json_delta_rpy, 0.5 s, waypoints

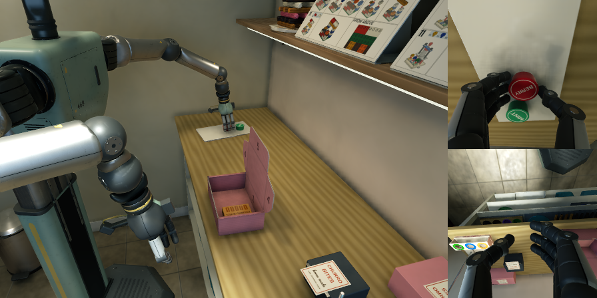R 426 -337 206, 24 9 -97, -34 94 0, 26, tips 0 -23 145, 23 21 147, 0 21 147, -23 21 146. L 501 687 33, 13 3 -99, -29 96 -1, 46, tips 0 35 145, 23 -28 147, 0 -29 147, -23 -28 147. Base. Camera 591 -771 730, -7 86 -50, 100 8 0

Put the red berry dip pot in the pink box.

{"right": {"position": {"x": 0.9, "y": -0.1, "z": -0.4}, "rotation": {"roll": 0.1, "pitch": 0.1, "yaw": 0.0}, "thumb": {"thumb_x": 0.0, "thumb_y": -0.1, "thumb_z": -0.2}, "index": {"index_x": 0.0, "index_y": -0.6, "index_z": 0.0}, "middle": {"middle_x": 0.0, "middle_y": -0.6, "middle_z": 0.0}, "ring": {"ring_x": 0.0, "ring_y": 0.0, "ring_z": -0.1}}, "left": {"position": {"x": 0.5, "y": -0.1, "z": -0.2}, "rotation": {"roll": 0.0, "pitch": 0.1, "yaw": 0.0}, "grip": 0.22, "thumb": {"thumb_x": 0.0, "thumb_y": -10.5, "thumb_z": -1.8}, "index": {"index_x": 0.0, "index_y": 6.2, "index_z": -1.2}, "middle": {"middle_x": 0.0, "middle_y": 6.4, "middle_z": -1.6}, "ring": {"ring_x": 0.0, "ring_y": 5.2, "ring_z": -1.0}}, "base": {"forward": -0.1, "left": 0.1, "turn_left": 0.0}}
